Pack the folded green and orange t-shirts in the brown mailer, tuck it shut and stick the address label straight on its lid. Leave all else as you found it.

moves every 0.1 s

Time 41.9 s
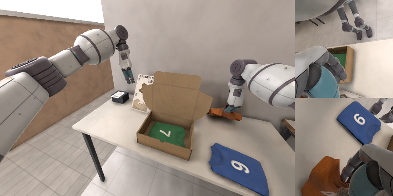C529 R629593396524582551463557426015t522542652i529577654m506577654e626548281 L470559425513594531470473592045t521474653i530410654m506410655e409529342 E517529

R498449502499514501500e489474511
R493454492500517502500e499479502
R488459480501519504500
R482468466502521506500
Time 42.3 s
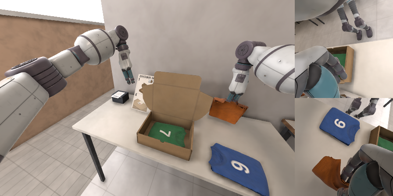C529 R625574391533583544443555439015t522542652i529577654m506577654e626540281 L470559425514594531470474592045t521474653i530410654m506410655e409529342 E517529

R478474455503523507500t501516495e533500467
R474479448503525509500e537498459
R471480444503525510500e536500455
R470481443503525510500e532503456
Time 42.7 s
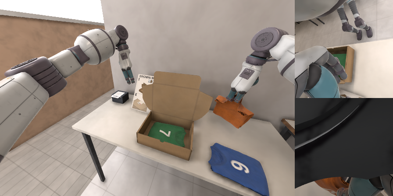C529 R613564369539585536420551468015t522542652i529577654m506577654e640540265 L470559425513594531470474592045t521474653i530410654m506410655e409529343 E517529

R470482444503525510500
R467480450501524510500
R463479457499522510500
R456476470496520508500e501491498
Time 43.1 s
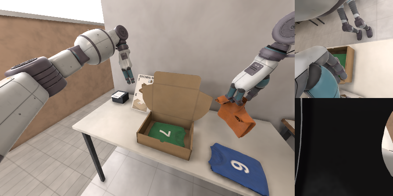C529 R598555348540589524409541499015t522542652i529577654m506577654e648541252 L470558425513594531470474592045t521474653i530410654m506410655e409529343 E517529

R450475482493517507500e491486515
R443478495491515506500e481484530
R441485505490514506500e475487537
R441495514492514506500e472493539
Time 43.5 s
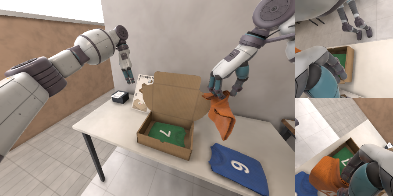C529 R574547347535593504407534516015t522542652i529577654m506577654e641534262 L470559425513594531470473592045t521474653i530410654m506410655e409529343 E517529

R443505520494514506500e473501535
R444513524496514507500e473504532
R445517526497513507500e473506530
R455517522499511506500
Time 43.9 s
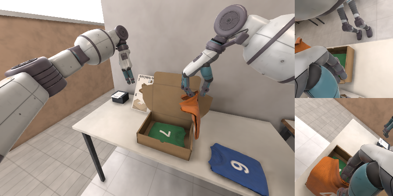C529 R550552357527596491410528532015t522542652i529577654m506577654e629535277 L470559425513594531470473592045t521474653i530410654m506410655e409529343 E517529

R468513517500508504500
R483506509
R495503502501501501500
hold
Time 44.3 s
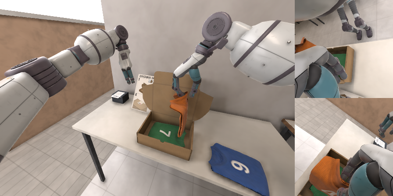C529 R544555360524597489411526538015t522542652i529577654m506577654e625537282 L470559425513594531470474592045t521474653i530410654m506410655e409529342 E517529

hold
R503509503
R506520506
R510531508
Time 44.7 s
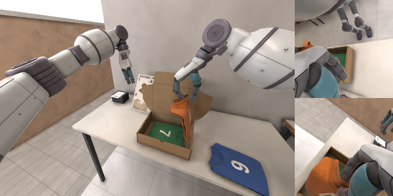C529 R546560362524597490411526538015t522542652i529577654m506577654e626539281 L470559425513594531470473592045t521474653i530410654m506410655e409529342 E517529

R513538509500501501500e508518492
R512542508t501515496i500485495m500492496
R507540506500500500500
R493534507500500498500
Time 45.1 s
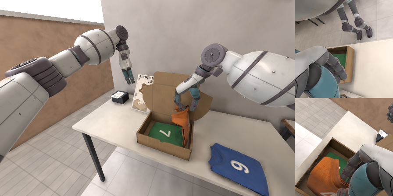C529 R550578365523597489411526538016t521541652i529576654m505577654e627548279 L470559425513594532470473592045t521474653i530410654m506410655e409529343 E517529

R479527510499500496500t501517495i500485495m501492497
R470522512499500495500e477502521
R467521512499500496500e475501522
R469521512499500497500e475504520
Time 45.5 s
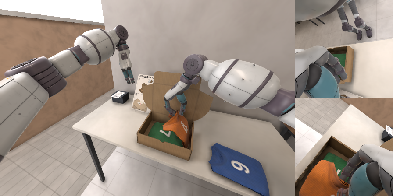C529 R538588370529595487413532538015t521541652i530576654m506577654e620550287 L470559425513594531470474592045t521474653i530410654m506410655e409529342 E517529

R471523512499499498500e475508518
R473526511e478509515
R475529510
R479528509
